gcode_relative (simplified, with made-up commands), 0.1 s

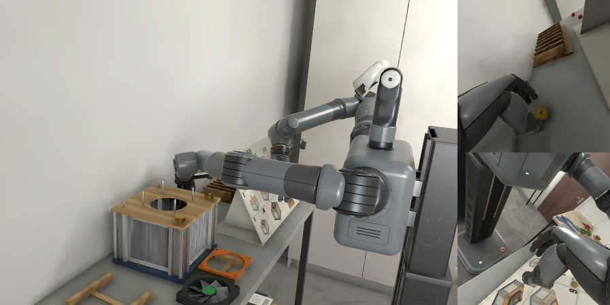R 336 -196 135, 0 0 -100, -34 94 0, 44, tips 17 16 123, 26 77 124, 6 77 124, -13 40 66. L 668 -144 47, 0 0 -100, -43 90 0, 44, tips 17 -16 124, 26 -77 125, 6 -77 124, -13 -40 67. Base. Camera 62 1182 697, 32 -90 -29, -94 -35 6

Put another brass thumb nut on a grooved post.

T1 G91 G1 X0.0 Y0.0 Z0.0 A0.0 B0.0 C0.0 S44.7
T2 G91 G1 X0.5 Y0.6 Z-7.6 A0.0 B0.0 C0.0 S44.5
